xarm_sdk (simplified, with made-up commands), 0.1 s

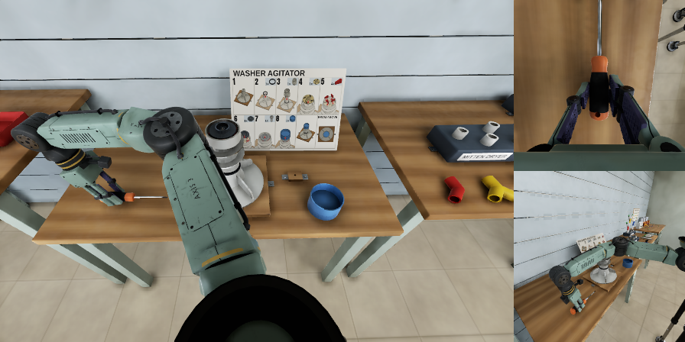R 609 454 52, -3 -25 -97, -100 -6 4, 32. Base. Head 2 49. Camera 235 3 608, 66 2 -75, 3 -100 0
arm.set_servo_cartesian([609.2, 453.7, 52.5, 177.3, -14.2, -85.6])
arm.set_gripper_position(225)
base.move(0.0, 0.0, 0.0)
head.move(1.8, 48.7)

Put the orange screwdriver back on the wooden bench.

arm.set_servo_cartesian([609.2, 453.7, 45.5, 177.3, -14.4, -85.8])
arm.set_gripper_position(139)
base.move(0.1, 0.2, 0.0)
